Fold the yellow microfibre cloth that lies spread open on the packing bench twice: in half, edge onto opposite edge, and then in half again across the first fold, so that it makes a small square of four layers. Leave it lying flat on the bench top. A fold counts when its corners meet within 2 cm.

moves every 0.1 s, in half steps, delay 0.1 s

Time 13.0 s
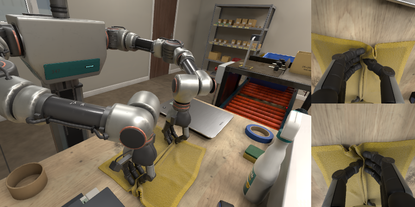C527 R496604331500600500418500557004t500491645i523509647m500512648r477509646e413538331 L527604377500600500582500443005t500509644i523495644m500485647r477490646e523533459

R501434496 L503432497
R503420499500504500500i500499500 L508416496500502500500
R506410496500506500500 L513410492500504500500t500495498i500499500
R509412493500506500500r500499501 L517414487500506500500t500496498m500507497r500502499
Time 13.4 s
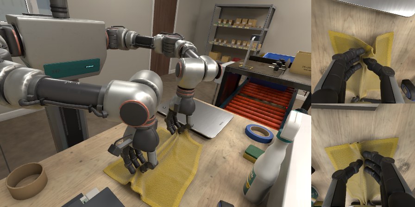C527 R496589330500600500419500558004t500490645i523509647m500511648r477509646e413532331 L529588376500600500581500442006t500509644i523494645m500485648r477490646e523526459

R510422491500506500500 L518424485500506500500t500498499i500498501m500507498
R510436491500506500500r500499500 L518438485500506500500
R508450494m500496499 L515450486i500498501m500506498
R506468496500502500500 L511468491501502498500
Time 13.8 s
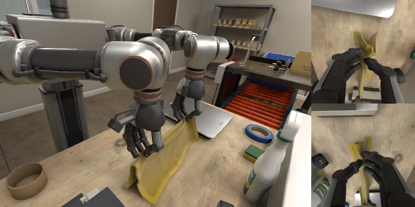C527 R498573328500600500421500562004t500490645i523508647m500511648r477509647e415523333 L533573373499600500579500438006t500510644i523493646m500486648r477491646e521518455

Rr500499500 L505488498m500506498r500501500
hold
Lt500496499
R500500500t500502499 Lr500502499
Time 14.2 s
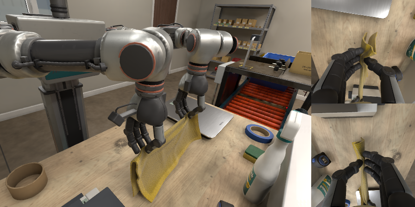C527 R499570328500600500422500562003t500490645i523508647m500511648r477508647e416520334 L533570372500600500578500438007t500510644i523492646m500486648r477490647e519516454

hold
Lt500497499
Lr500501500
Lt500498499
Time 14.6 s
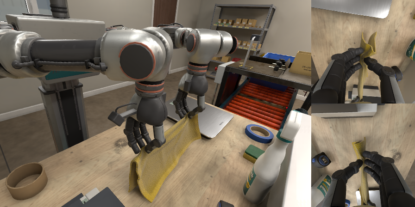C527 R499570328500600500422500562003t500490645i523508647m500511648r477508647e416520334 L533570372500600500578500438007t500510645i523492646m500486648r477491646e519516454

Li500499500m500505498
hold
Lt500499499
hold
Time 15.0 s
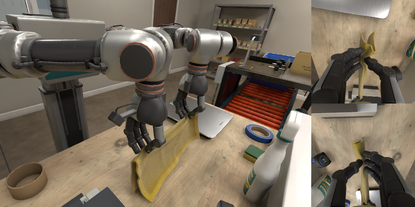C527 R499570328500600500422500562003t500490645i523508647m500511648r477508647e416520334 L533570372500600500578500438007t500511645i523491646m500486648r477490647e519516454

Lt500497499
Lt500495498i500501500m500505498r500502499
Lt500493498i500502500m500506498r500503499
hold
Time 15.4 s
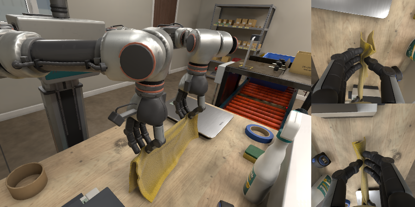C527 R499570328500600500422500562003t500490645i523508647m500511648r477508647e416520334 L534570372500600500578500438007t500511645i523491646m500487647r477491646e519516454

hold
Lt500495498r500501499
Lt500496499
Lt500497499i500499500m500505499r500501500
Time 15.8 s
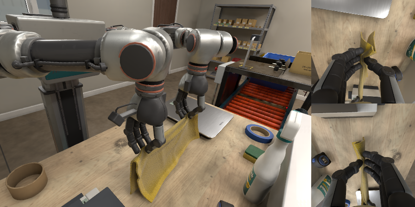C527 R499570328500600500422500562003t500490645i523508647m500511648r477508647e416520334 L534570372500600500578500438006t500510645i523492646m500486647r477491646e519516454

Lt500498499r500501500
hold
Lt500498499r500501500
hold
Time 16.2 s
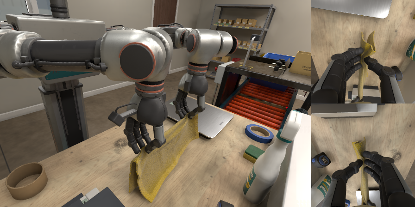C527 R499570328500600500422500562003t500490645i523508647m500511648r477508647e416520334 L533570372500600500578500438007t500511645i523491646m500487648r477491647e519516454

Lt500498499
hold
Lr500500499
hold
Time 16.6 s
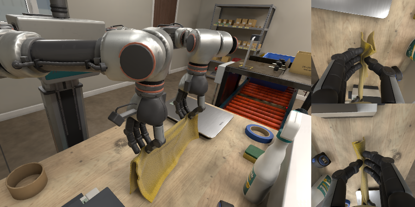C527 R499570328500600500422500562003t500490645i523508647m500511648r477508647e416520334 L533570372500600500578500438007t500511645i523491646m500487648r477491647e519516454

hold
hold
Lr500501500
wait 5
R488506511 L486506510
R473512522498500499500 L471512522
R457518532497500497500 L459518534497500497500
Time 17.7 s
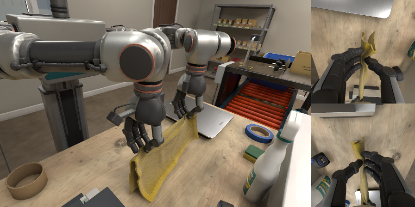C527 R497571330500600500422500562003t500490645i523508647m500511648r477508647e415521333 L532571373500600500578500438007t500512645i523491646m500487648r477490646e520516455

R446524541494500494500 L448524541494500494500
R442530546490500486500 L442530546489500488500
R439536547487500483500 L441534547487500483500
R439540547486500480500 L441540547486500480500
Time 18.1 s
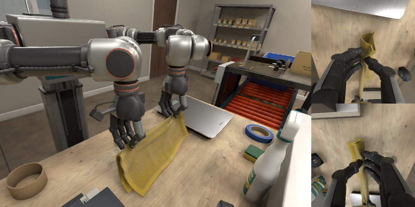C527 R486577338508599493422511562003t500490645i523508647m500511648r477508647e403523323 L520577382508599493578489438007t500512645i523491646m500487648r477490646e525517467

R442546546486500480500 L442546546484500480500e513496547
R445552542486500480500 L445552542483500481500m500503499
R450556540486500480500 L448554539485500482500
R450556540486500480500 L450556540486500480500
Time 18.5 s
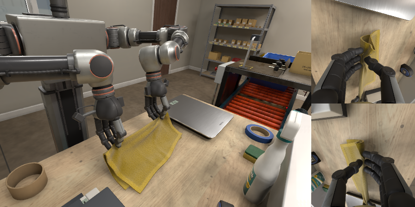C527 R474587348524595481426531559003t500490645i523508647m500511648r477508647e390527316 L508587392524595481575469441007t500512645i523491646m500487648r477490646e529517477

R450554540485500482500 L450554540486500480500
R453546537486500485500 L453546537487500483500
R459536532488500485500 L458536530490500486500
R468526525491500489500e498512499 L466526524493500489500
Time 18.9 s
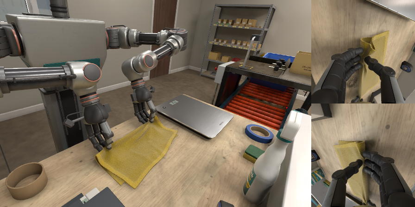C527 R464598356537588471431547555003t500490645i523508647m500510648r477508647e386532314 L498598400537588470569453445007t500512645i523491646m500487648r477490646e529520477

R476518519494500492500e502506501 L476518519494500492500
R486510510 L488510511
hold
R500500500 L500500500500500500500
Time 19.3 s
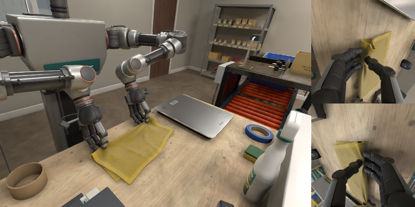C527 R459601360542585467434553553003t500490645i523508647m500510648r477508647e386534314 L494601403541585467567447447007t500512645i523491646m500487648r477490646e529523474

L500500500
hold
R500500500498500499500t500502499
R500498500t500495500i500506500m500504499r500507500
Rt500483501i500518501m500516500r500518501
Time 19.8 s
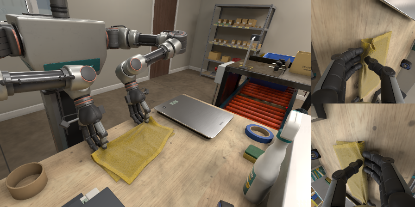C527 R459601360542585467434553553003t500490645i523508647m500510648r477508647e386534314 L494601403541585467567447447007t500512645i523491646m500487648r477490646e528523474

R500498500t500475500i500525500m500522499r500521500
Rt500477500i500520500m500520500r500520500
Rt500485499i500514499m500513499r500514499
hold
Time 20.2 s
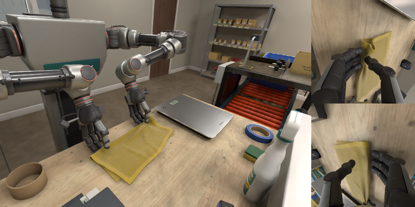C527 R459601360542585467434553553044t500468646i523530647m500530647r477529647e386534314 L494601403541585467567447447007t500512645i523491646m500487648r477490646e528523474

hold
R500496500i500501500r500502500
R494480504m500501500
R490462509
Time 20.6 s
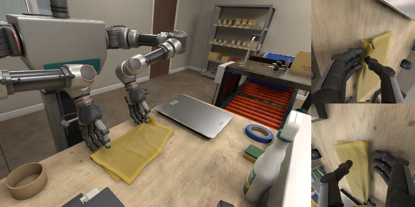C527 R459600360542585467434553553053t500464645i523535647m500534646r477534646e386533314 L494601403541585467567447447007t500512645i523491646m500487648r477490646e528523474

R497456508504510501500
R506458502509520503500
R515466494513528506500
R521472488513532506500
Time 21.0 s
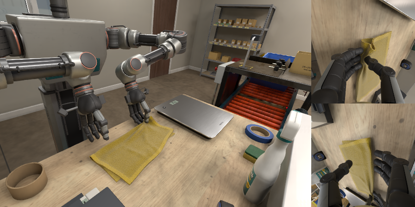C527 R459591361537587467439550562054t500464645i523535647m500535646r477535647e387530314 L494601403541585467567447447007t500512645i523491646m500487648r477490646e528523474

R524478487513534505500e522488510
R526482486513534505500
R529486485513532505500
R529490483511532504500
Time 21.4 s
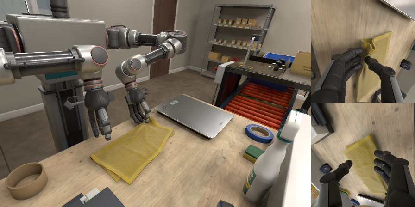C527 R464586358525592468455540580054t500464645i523535647m500535646r477535647e391528316 L494601403541585467567447447007t500512645i523491646m500487648r477490646e528523474

R529492483511532504500
R529492483513532505500
R531494483513532505500
R531496483513532505500
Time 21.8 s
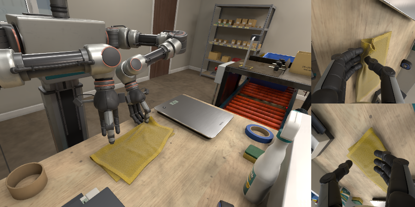C527 R470585354514595473476530592054t500464645i523535647m500535646r477535647e396529319 L494601403541585467567447447007t500512645i523491646m500487648r477490646e528523474

R530498481513534505500
R530500481511534504500
R530502481511532504500
R529504483513532505500
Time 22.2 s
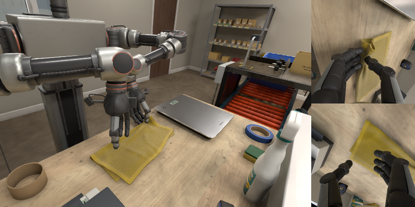C527 R477584350504598480499520598054t500464645i523535647m500535647r477535647e401530322 L494601403541585467567447447007t500512645i523491646m500487648r477490646e528523474

R529506483513532505500
R529508483511532504500
R529510483511532504500
R529512485513532505500
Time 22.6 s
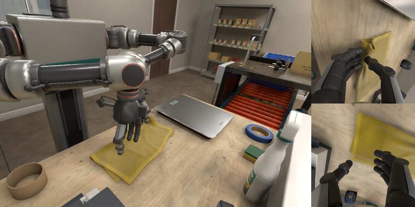C527 R483586346496599490523510597054t500464645i523535647m500535646r477535647e406533325 L494601403541585467567447447007t500512645i523491646m500487648r477490646e528523474

R527514484511532504500
R524514485512530502500
R520514486510526501500
R517514487508522503500
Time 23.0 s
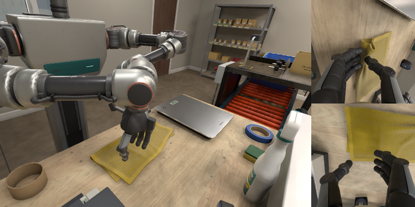C527 R489589343492600502545502589054t500464645i523535647m500535646r477535647e411535329 L494601403541585467567447447007t500512645i523491646m500487648r477490646e528523474

R518514489504514501500
R518514491502506501500
R511508493
hold
